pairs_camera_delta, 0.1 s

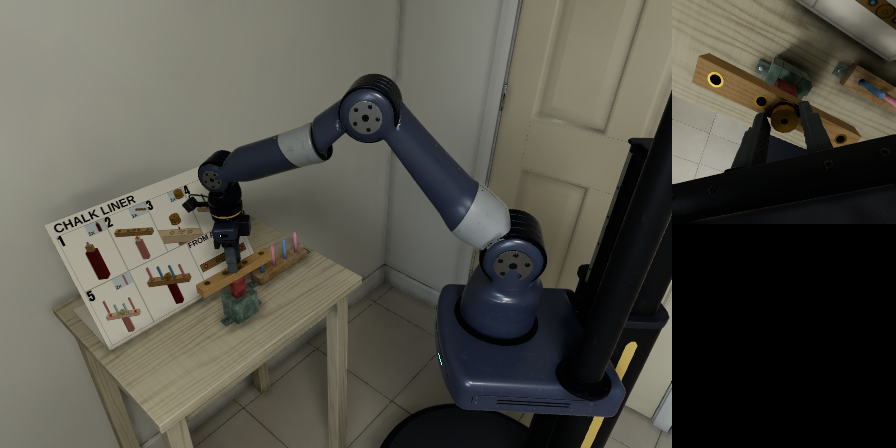R -228 84 1095, 1 84 54, -3 -54 84, 34. Base. Camera 813, 0 -84 -54

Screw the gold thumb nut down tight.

position x=+0 y=+1 z=+1 rotation rx=+0.0 ry=-0.8 rz=-0.6 grip=+7 | base forward=+0 left=+0 turn_left=+0.0
